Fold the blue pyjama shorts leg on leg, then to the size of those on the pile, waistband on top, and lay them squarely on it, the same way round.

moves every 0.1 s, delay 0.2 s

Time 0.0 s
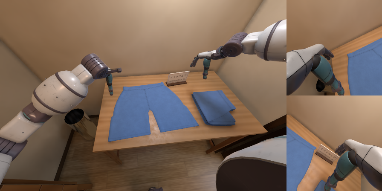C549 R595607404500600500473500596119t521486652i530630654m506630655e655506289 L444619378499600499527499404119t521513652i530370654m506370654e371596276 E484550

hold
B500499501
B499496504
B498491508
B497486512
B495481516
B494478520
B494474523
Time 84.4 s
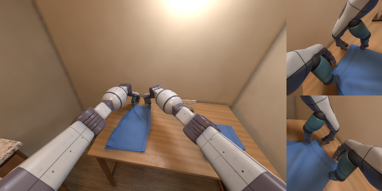C535 R511667450502600495469505595053t522520653i530594654m506595654e562596324 L479667454497600493453493412051t521477653i530406655m506406654e439590328 E500535

R500506500 L500507500
R500504500 L501506500
R500503500
L500502500
R500501500
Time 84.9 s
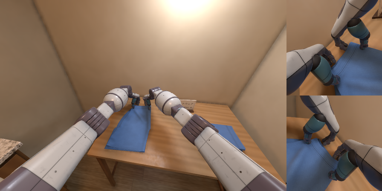C535 R511671450502600495469505595055t522521654i530596655m506596654e560597324 L479671454496600494452493412054t521479653i530405655m506405654e442590328 E500535

hold
hold
hold
R500502500 L500502500
R500503500 L500504500
R500504500 L500504500
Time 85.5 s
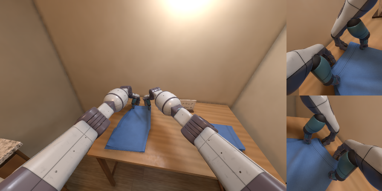C535 R511671450502600495469505595055t522521654i530596655m506596654e560597324 L479672454496600494453493412054t521479653i530405655m506405654e442590328 E500536

R500504500 L500503500
R499504500 L500503500
R499504499 L500504500
R500504500 L500504500
R501504500t499500499 L500504499
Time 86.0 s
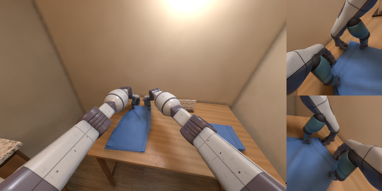C535 R511673450502600495469505595055t522521654i530596655m506596654e559597324 L479674454496600494453493412054t521479653i530405655m506405654e444589329 E500535

R501504500 L500505499
R501505500
Rt499499500 L500505500
R501505500
hold
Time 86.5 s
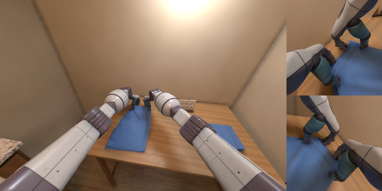C535 R511674451502600496469505595055t521521653i530596654m506596654e558598324 L479674454497600494453494412054t521479653i530404654m506405654e445589329 E500535

hold
hold
hold
R501505500500500500500
R501505500501500500500
R501505500501500500500 Li501499501
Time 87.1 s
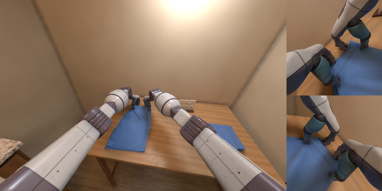C535 R511674451501600496470504595055t521520653i530595654m506596654e559598324 L479674454497600495453494412054t521480653i530405654m506405654e445589329 E500535

R501505499 Lt500499500
R502504499500500500500t500508500i500495500m500497500 L499505499t500493499i500504500m500502500
R502505499t501519498i500488499m500494499 L499505498t501483497i500510498m500505499
R502505499t503530493i500480496m500489497 L499504497t502473495i500517497m500509499
R502505499t503532491i500478495m500488497 L498504497t503470492i499521495m500511497
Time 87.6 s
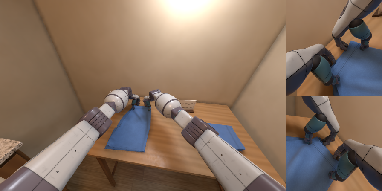C535 R511674450501600498470502595050t521523653i530594655m506594654e561600323 L479674454497600495453494412049t521476653i530406655m506406654e444590329 E500536

R502503499t502520494m500490498 L498504498t502480495i499515497m500510498
R502502499t500506499i500494499m500494500 L498503499t500492498m500507499
R502503498t499497502i500499501m500497501 L498503498t499503502i500501501m500503501
Rt499496502i500500501m500500501 Lt498506503i500500501m500502501
R501504498t499491504i500504502m500502502 L497504498t498507503i501499501
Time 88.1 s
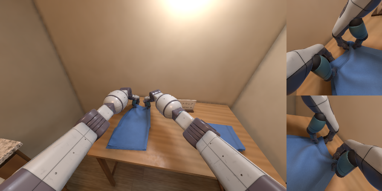C535 R511674449501600498470502595007t524550648i530575651m506580652e562601322 L478675453497600494452493412007t524449648i529425651m506418652e442592328 E500536

R501505497t498487504i500506502 L497505498t499506502
R502506497t498486504i500506502m500502502 L497506497t499509502i500497501m500500501
Rt499492503m500501501 L498506497t498510503i500494502m500498501
R502507498t499492503i500501501m500499501 L498506498t498512503i500496502m500500501
R502507497t499496502i500499501m500497500 L498507498t499505502i500499501m500503500
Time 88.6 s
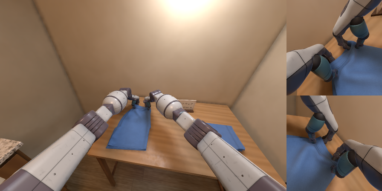C535 R512674449501600498470502595019t522541651i530580654m506582654e564601322 L478675452497600494453493412016t523457651i530422653m506418654e440593327 E500536

R502507497t500499500i500498499m500498499 L498507498t499499500m500501499
R502507498t501510497i500491497m500495498 L497507498t501487497i500507498m500504498
R502507498t502518494i499485495m500493497 L497506498t502476492i500515495m500508497
R502505498t503525491i499482494m500491497 L497506498t503472489i500518494m500510497
Rt503521491i499484494m500492497 L497504499t502478491i500515495m500508497
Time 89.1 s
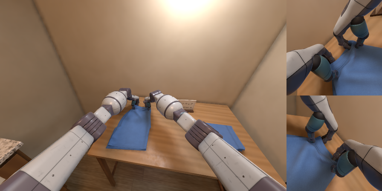C535 R512674447501600498470502595011t522546651i530576653m506578653e565602321 L477675451497600494453493412013t523456651i530423653m506420653e437595327 E500535

R503504499t502519492 L497504499m500506498
R503505498t502520492i500484495m500492497 L497505498i499516494m501506498
R503505498 L497505498t501483492i499517494
R503505498t502520491i500482494m501491497 L496505498t501482492m500506498
R503505498t502521491i499481493m501490497 L496506498i499518494m500506498
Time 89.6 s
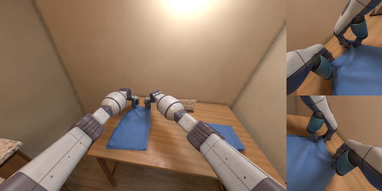C535 R512674446501600498469502595002t523552649i530574653m505576653e567603320 L477675450497600494452493412000t524445648i530426653m506427652e435597325 E500536

R503506497 L496506497
Rt502521491 Lt501481492i499519493m501507498
Rt502521491i499480493m501490496
L496507499i499520493
Rt503521491m500492497 Lt502480491m500507497
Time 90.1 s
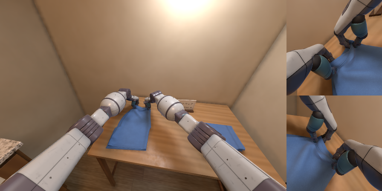C535 R512674446501600499469502595000t523554649i530574653m506572653e568604320 L477675449497600494452494412000t524445649i530426653m506428653e434598325 E500535

Rt503522490i500479492
Li499521492
Rt503523490m501492497 L496506500t502479491m500508497
hold
Ri499478492
Rt502523489m500492496 Lt502478490i500522492
Rt502524489 L496507500
Ri498478491m500492496
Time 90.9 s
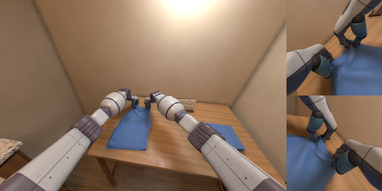C535 R512674446501600498470502595000t524554650i532573654m506569653e568604320 L477675449497600494452493412000t523445650i529426654m505429653e434598325 E500535

Lm501508496
R502506499 L496506499
R501504499500500500500 L497504499i500523491
R501500498 L498499498500500501500
R500494496501500499500 L499494496501500501500
R499489495502500499500 L500488494502500500500
R498485494502500500500 L501484492502500500500m501507497
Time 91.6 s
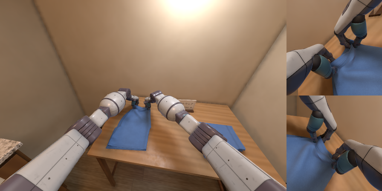C535 R512673444500600499470501595000t524554650i532573654m506568652e569604319 L477674448496600495452493412000t524445650i531426654m506431652e432598323 E500535

R498484492502500500500 L501484490503500500500t501477489
R499485491503500500500 L500485489503500499500
R498486491503500500500 L500486489503500499500m500507497
R498486490503500500500 L500486490503500499500
R498487489503499500500 L500486489503500500500
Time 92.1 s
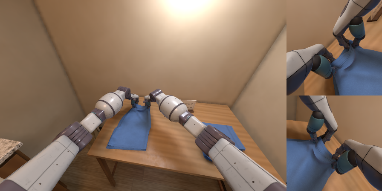C535 R511665441501600505470496595000t524554650i532573654m506567652e576606316 L477665444497600500453499412000t524445650i531427654m506431652e421603319 E500535

R498487488503500500500 L500487487503500499500
R499486487504500500500 L499487486503500499500
R498487486504500499500 L499487486503500500500
R499488485503500499500e515502493 L499487486503500500500
R498487485503500500500 L500488485503500499500
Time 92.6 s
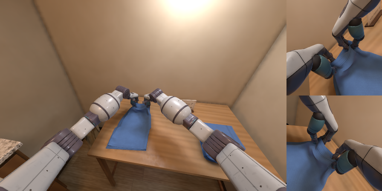C535 R510657435502599512470489595000t524554650i532573654m506567652e584609312 L477657438497600507453505412000t524445650i531427654m506432653e411607313 E500536

R500488484503500500500 L498488484504500499500e481503489
R499489482503500500500 L498489483503500500500e481503488
R499488482503500500500 L497488484503500500500
R500490482503500500500 L498491483503500499500
R500492485 L498493485502501499500
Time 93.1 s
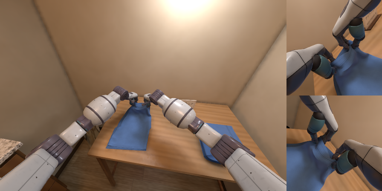C535 R510649427502598519470483594000t524554650i532573654m506567652e592611307 L476649430498599514453512412000t524445650i531427654m506432653e401610307 E500536

R500495489501499499500 L498494490501501500500
R500497495 L499497495501500500500
R500500498500500500500 L500501498
hold
hold
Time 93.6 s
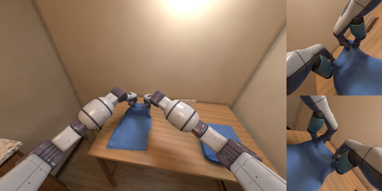C535 R510646421503598522469480593000t524554650i532573654m506567652e596613303 L475646424499598518453515413000t524445650i531427654m506432653e395612302 E500535

hold
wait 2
R500498498501500500500 L500498498
R500495496 L499495496501500500500
R500490492502500500500 L499490492503500500500
R499486489504500500500 L499487489504500500500
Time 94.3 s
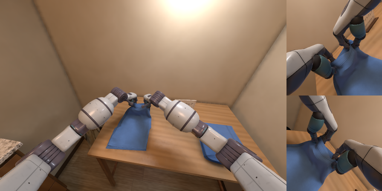C535 R510646421503597522469479593000t524554650i532573654m506567652e596613303 L476646424499598518453515413000t524445650i531427654m506432653e395612302 E500535

R498484486505500499500 L499484486504500499500
R498483484505500499500 L500482484505500499500
R498483482505500500500e511501493 L499483482505500500500
R498484481505500500500 L499484481505501500500
R498486481506500499500 L499486481506501499500
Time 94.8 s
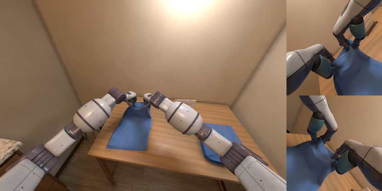C535 R509638415503596529469473591000t524554650i532573654m506567652e600614300 L475638418499597525453522414000t524445650i531427654m506432653e390613297 E500535

R498487480506500499500 L498488480506500499500
R498490479505500499500 L498490479505500499500
R498491479506500499500 L498491479506500500500e486503483
R497493477507500499500 L499493477507500500500
R498493476508500500500 L498494475507500499500
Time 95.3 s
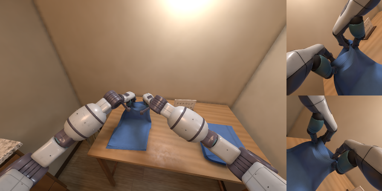C535 R508630405504592539469464588000t523554650i532573654m506567652e605617294 L474630408501594535453532418000t524445650i531426655m506431653e383616289 E500536

R498495474508500500500e508509484 L498495474508500499500
R498496474508501499500e508508485 L498495474508500499500
R498497475508501499500 L498497475508500500500
R497499476508500499500 L498499476508500500500
R498502477507500499500 L497503478507500500500
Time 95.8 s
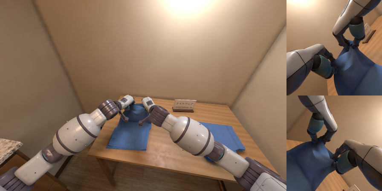C535 R507627392505585552469452582000t523554650i532573654m506567652e609621286 L473627395502587548453544423000t524445650i531426655m506431653e376621277 E500535

R498505479507500499500 L497506479507500499500
R498510480507500499500i497477491 L498511480507500499500
R498515481506500499500 L499515481507500500500
R499519482506500499500m501494497e503511478 L499518482506500500500
R499521482507500499500t503524489e503511477 L499521482506500500500
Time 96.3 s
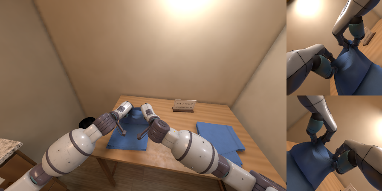C535 R505628380506577563468441574000t523554650i531574655m506567652e611628275 L472628384503580560454554430000t524445650i531426655m506431653e372627261 E500535

R498522482507500499500e501513475 L498523482507500499500
R498522482507500499500e500513475 L498523482507500499500
R498521482507500499500m500493497e500512476 L498522482507500500500
R499521482506500500500e500511476 L498521483507500500500
R499520482506500500500e499510477 L499520482506500500500
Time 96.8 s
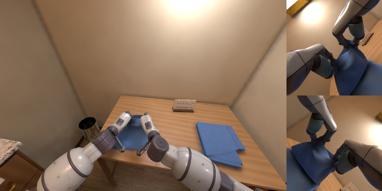C535 R505639371507569572467433567000t522554650i529574655m506567652e612634263 L471639374505572569455563437000t524445650i531426655m506431653e374635243 E500536

R499518483506501499500i500476490e499508479 L499518482506499500500
R498518483506500499500 L498518483506499500500
R498517484505500500500 L498518484505500500500e520513463
R499516485505500500500 L499517485505500499500e520512466
R499515486505500499500 L499515487505500499500e525512466
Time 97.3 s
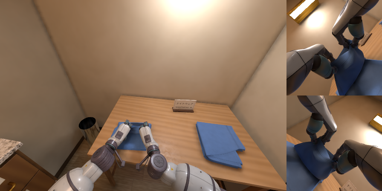C535 R504648362508560580466427559000t521554650i528574655m505567652e612639251 L470648365505564577455570445000t524445650i532426655m506431653e382644222 E500536

R499514488504500499500 L499514488504500500500
R499511490504501500500 L499511489504499500500
R499511491 L499511491503499500500
R499508492502500500500 L499508493502500500500
R500504496 L499505496
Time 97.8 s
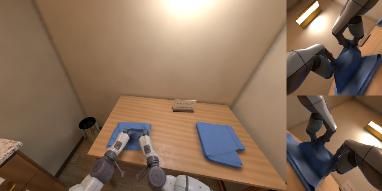C535 R503656355508553584466422553000t521554650i528574655m505567652e611642243 L470656358505557582456575451000t524444650i532426655m506431653e395649204 E500535

R500504498501500500500 L500504497501500500500
R500502499
hold
hold
hold
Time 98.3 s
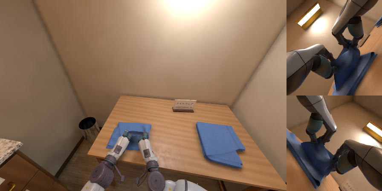C535 R503658353508551585466421551000t521554650i528574655m505567652e611643241 L470658356506555583455576453000t524444650i532426655m506431653e401651198 E500536

hold
Le507502497
Le513504494
L500500500e515505493
Le514504494
hold
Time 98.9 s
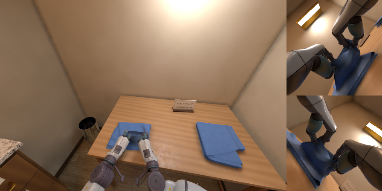C535 R503658353508551585466421551000t521554650i528574655m505567652e611643241 L470658356506555583455576452000t524444650i532426655m506431653e404652197 E500536

L500500500500499500500e512503495
Le514504494
Le513503495
L500499500e511502496
Le510502496
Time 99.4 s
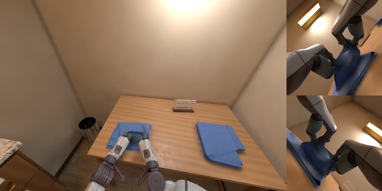C535 R503658353508552585466421551000t521554650i528574655m505567652e611643241 L470658356505555583456576452000t524444650i532426655m506431653e410654194 E500536

L499500500e509502497
Le510502497
hold
R500501498501500500500 L500501498501500500500e506501496
R500502496502500500500 L499503496502500500500
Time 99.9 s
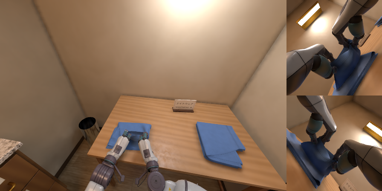C535 R503658353508551585466421551000t521554650i528574655m505567652e611643241 L470658356505555583456576452000t524444650i532426655m506431653e415655193 E500536

R500504494503500500500 L499505494503500499500
R499505492504500499500 L499505492504500499500
R499507490505500499500 L499508489505500500500
R499507489506500500500 L500508489506499500500
R499507488506500500500 L500507489506499499500
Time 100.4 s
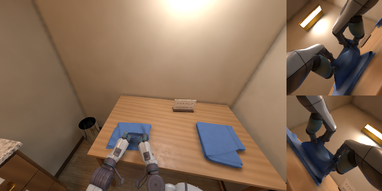C535 R503660351509548587465419548000t521554650i528574655m505567652e611643239 L469660353506552585456578455000t524444650i532426655m506431653e416654189 E500535

R499507488506500500500 L499507489506500499500
R499507488505500499500 L499507488505500500500
R499507488505500499500 L499507488505500500500
R499506488506500500500 L499507488506500499500
R499506488506501500500 L499507489506500499500
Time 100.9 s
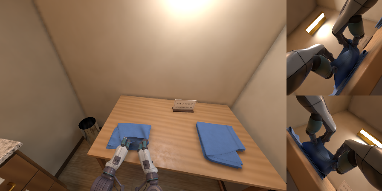C535 R502663345509539592464415539000t521554650i528574655m505567652e610644235 L469663348506543590457583464000t524444650i532426655m506431653e416652183 E500535

R499506488506501499500t504525489 L500506488506500500500
R499506488506500499500 L499506488506500500500
R499506488506500499500 L499506488506500499500
R499505489506500500500t504525488 L499505489506500499500
R499505490505500500500 L499505490505500500500
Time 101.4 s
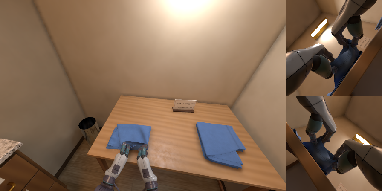C535 R502666338509528596463412530000t521554651i528574655m505567653e609645232 L468666341506533594458587473000t524444650i532426655m506431653e416651178 E500536

R499503491504500500500 L499504491504500500500
R499502494503500500500 L500503494503500500500
R499502496502500500500 L500502497502500500500
L500500499
hold
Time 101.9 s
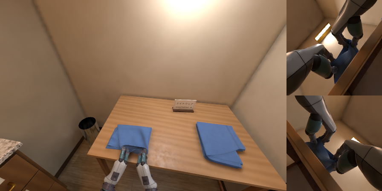C535 R501668333509520598463410522000t521554651i528574655m505567653e608646231 L468668336506524597459589480000t524444650i532426655m506431653e416650176 E500536

hold
hold
R501500499t503521491i501478492m501495498 Lt501482492i498520492m500506497
R502500499t502508497i502486496m501499500 L501500500t499495498i498512496m500501499
R502500499t500491502i501498499m501506501e503498503 L501500499t498512503i498500499m500494501
R502500499t499491502i500498499m500504501 L502500499501500500500t498513504i499501500m500495502
